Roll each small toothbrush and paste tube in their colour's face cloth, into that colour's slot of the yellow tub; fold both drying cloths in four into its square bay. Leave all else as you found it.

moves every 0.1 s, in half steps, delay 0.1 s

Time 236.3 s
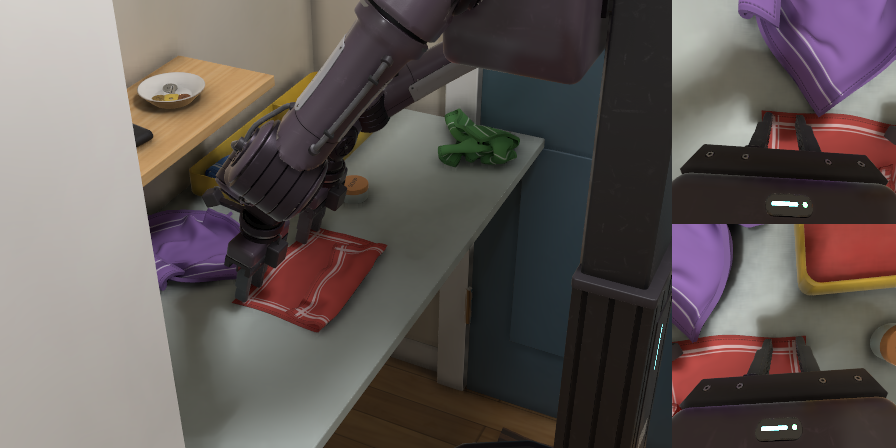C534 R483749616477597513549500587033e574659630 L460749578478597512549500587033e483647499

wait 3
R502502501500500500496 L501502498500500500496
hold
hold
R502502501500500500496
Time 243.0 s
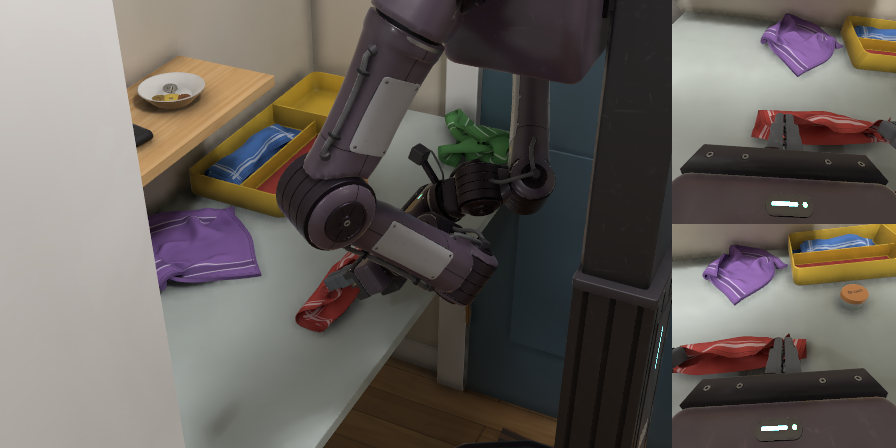C534 R513737597428556540549500587002e579659629 L493737562428557540549500587002e500657491

R523528488511500518500e532520437 L519528485511500518500e576526496
R517532493509500518500e529518432 L517532493511500518500e577524507
R509528497508500515500e521512439 L510528495508500515500e565518512
R507520498505500510500e511508451 L508522496505500510500e548512513
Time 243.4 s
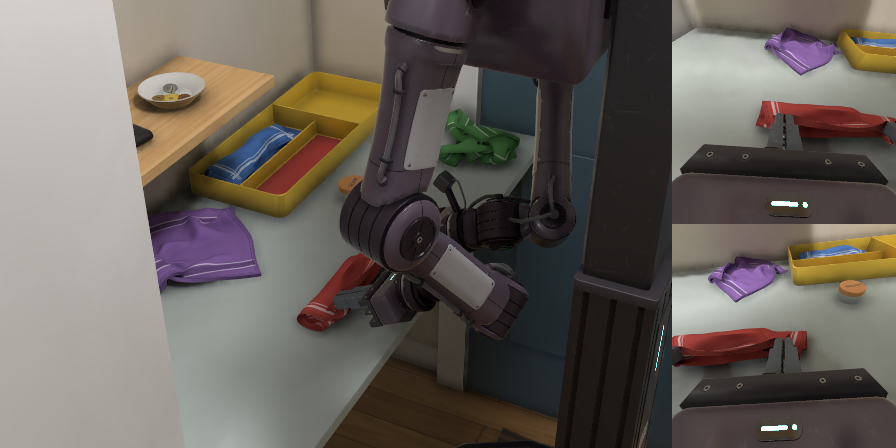C534 R516743596421543544549500587002e585663615 L496743560421543544549500587002e516662492

R505512497503500505500e507504471 L503512497505500506500
L501504498501500503500
hold
hold
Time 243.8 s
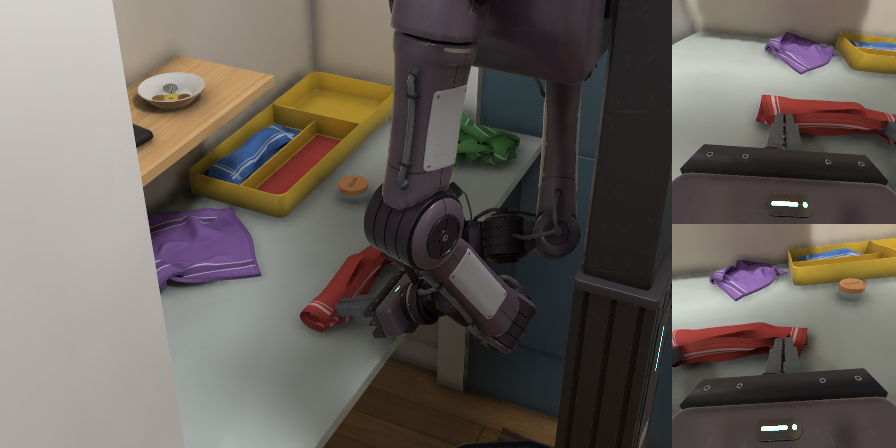C534 R517745595420541544549500587002e586664611 L497745559420540545549500587002e520662493

hold
hold
hold
R509502497 L510500495
R517502493 L518502491
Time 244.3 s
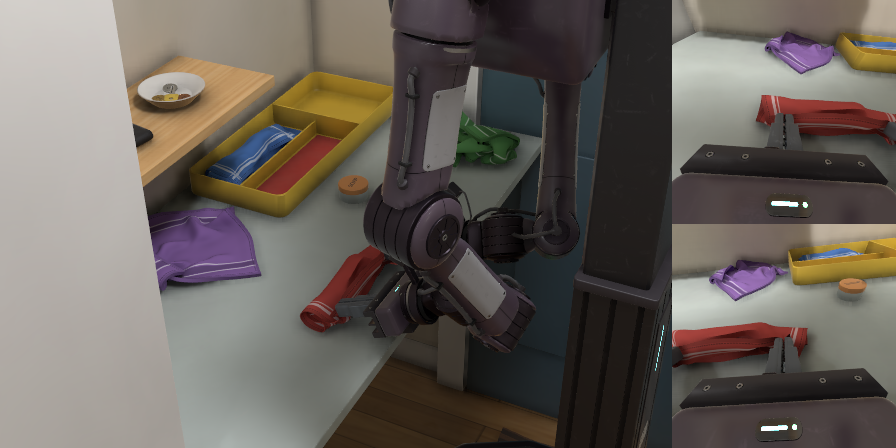C534 R517745595420541544549500587002e587664611 L497745559420541544549500587002e520662493

R520502489 L520504489e521500492
R520504489e515500484 L518502489e522500490
R513502491e514500488 L513500493e513500493
hold
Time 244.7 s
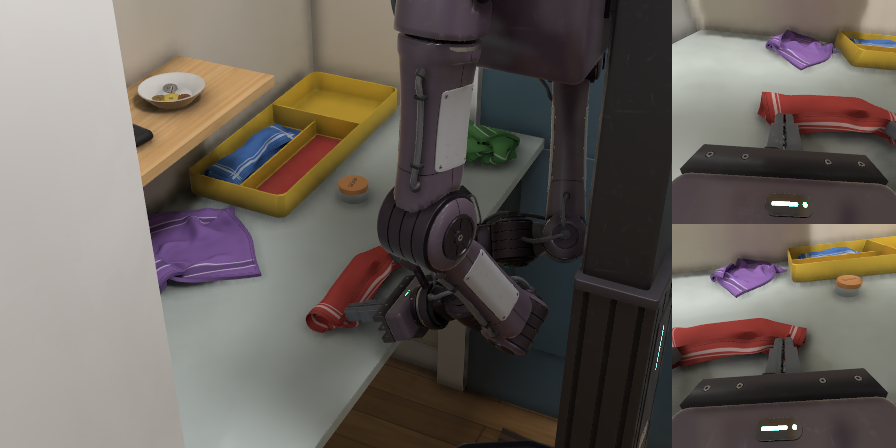C534 R521746593420540544549500587002e589664609 L501746557420541544549500587002e524662492

L502500501
hold
hold
hold
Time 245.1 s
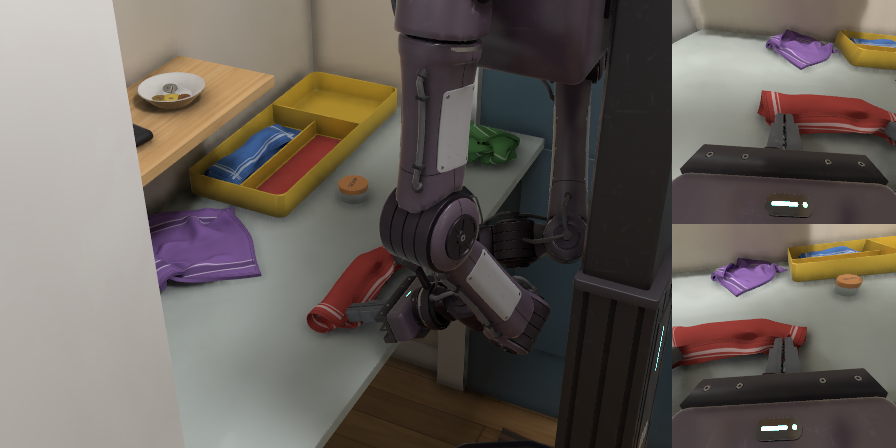C534 R521746593420541544549500587002e589664609 L501746557420541544549500587002e524663492

L502500501
L499500502
hold
hold
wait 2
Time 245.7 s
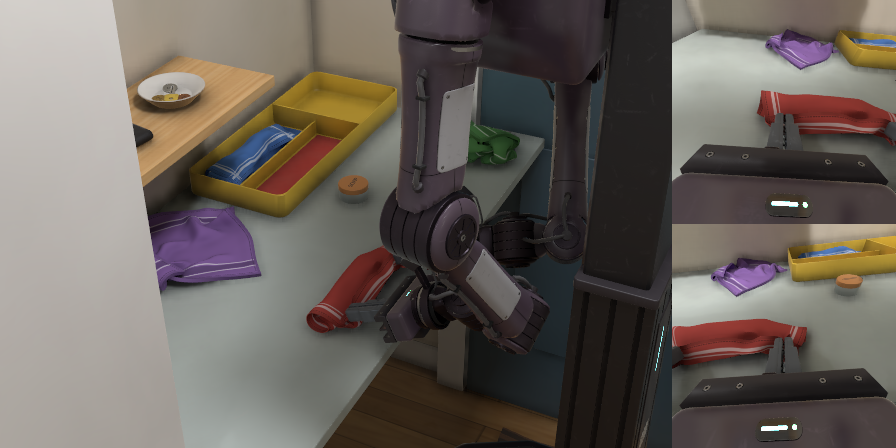C534 R521746593420541544549500587002e589664609 L501746557420541544549500587002e524663492

R504500499501500498531 L505500497500500500531
R507502498499500497500 L508500496499500497500
R508502496e513500500 L508500496e505498485
R509502497499500497500e517498499 L506500495499500497500e507498483
R511502497499500497500e516498503 L507500492499500497500e505496485
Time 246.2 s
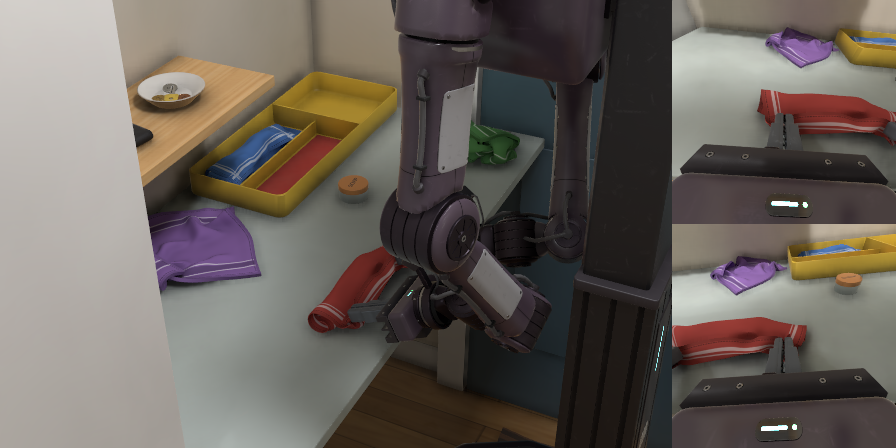C534 R522746593421542544549500587008e592664609 L502746557421542544549500587003e525662490

R509498497497500497500e515498507 L509500492497500495500e503496484
R514494494495500490500e523494520 L515496486495500490500e497490468
R521488488493498483500e532492531 L517488478490500484500e487482446
R516484490494494477500e535488542 L502482467488502477500e468470421
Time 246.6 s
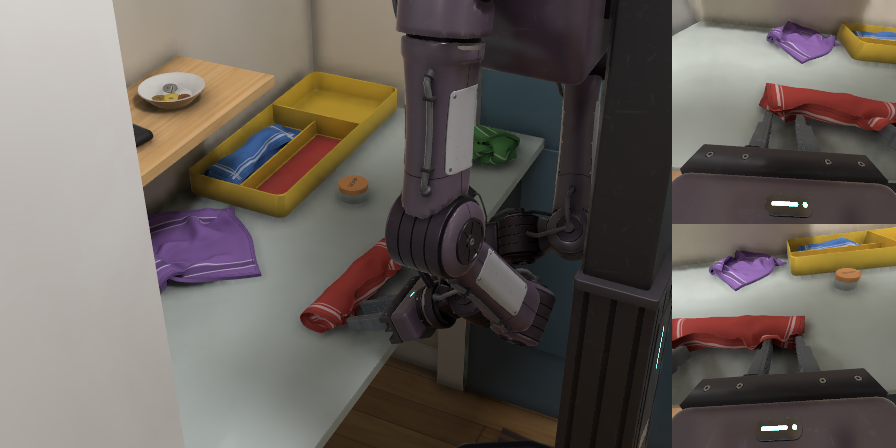C534 R525745592423548543548500587033e597662613 L504745554424549543549500587033e524660482

R504480493498490472500e530486547 L483476459488504471500e452454406
R495478496501486471500e523486547 L467470458487504467500e436442409
R490478499501484471500e513486546 L458468460487504467500
R487478502501484471500 L456468459487506467500
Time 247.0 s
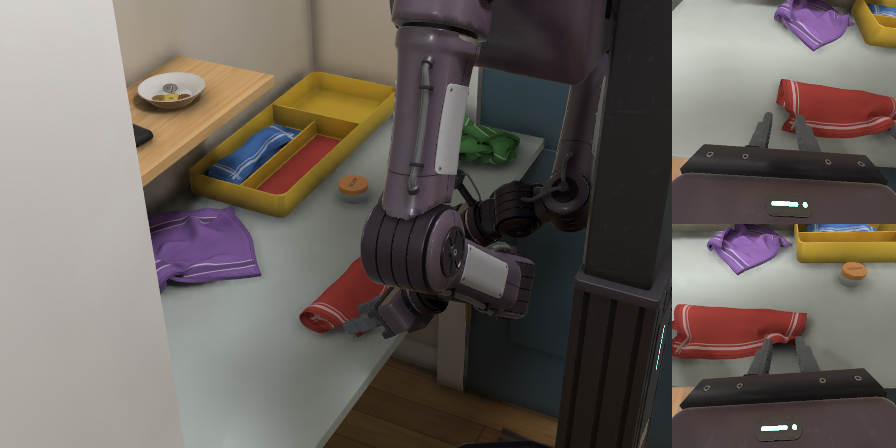C534 R525741590432564536540491591033e602659623 L499740545438568538550497586033e511648463

R487476500501484471500 L458468460487506467500
R487478500501482471500 L459470464489504467500
R490480499502482473500 L461474469490504470500
R494488500502488486500 L477484480493502481500
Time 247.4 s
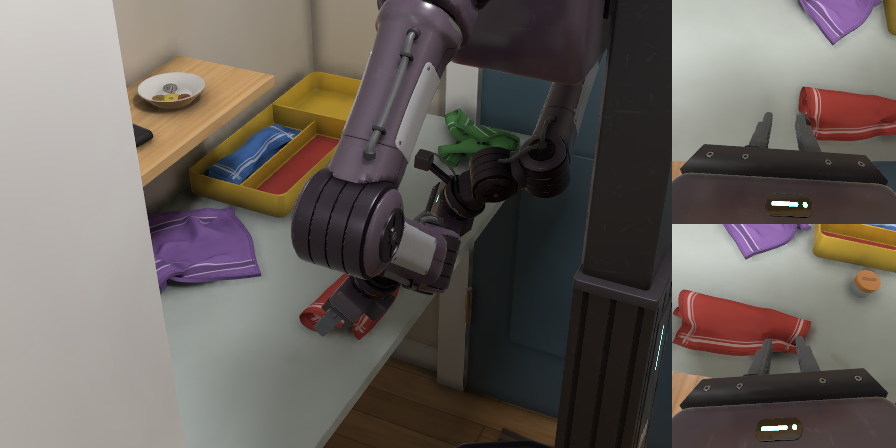C534 R522736590444578528524483596033e600657631 L490733537458585533552492585033e497629451

R500496500501496496500
L504498501501500498500
hold
hold
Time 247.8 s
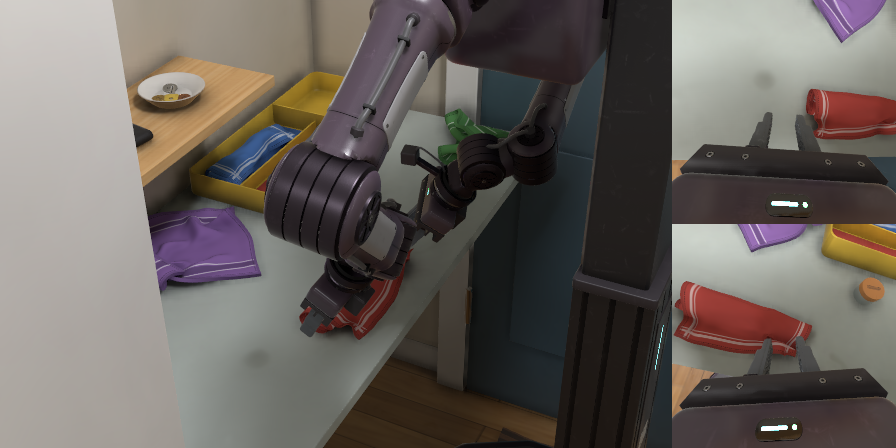C534 R521735590446580527520481596033e600657631 L488732535464587532552491585033e496626450

hold
hold
R501500503 L502500501
R501500503
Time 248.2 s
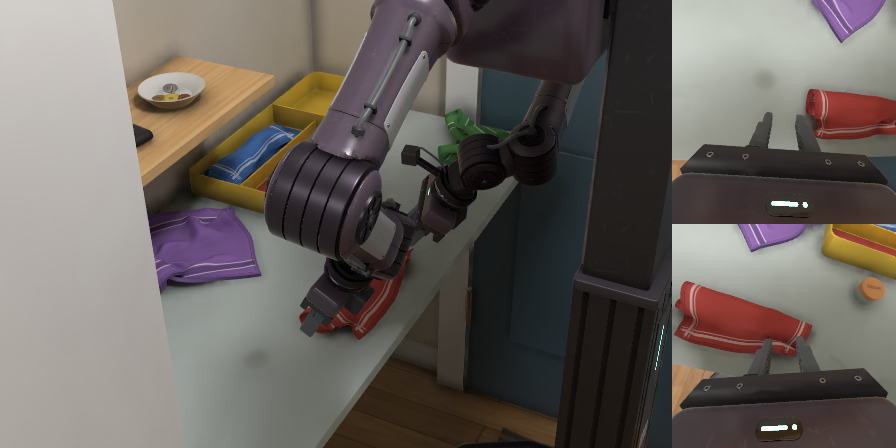C534 R521735590446580527520481596033e600657631 L488732535464587532552490585033e496627450

hold
hold
R494492498499490489540 L482492497498502485500
R489486496500480479540 L463484493496504472500
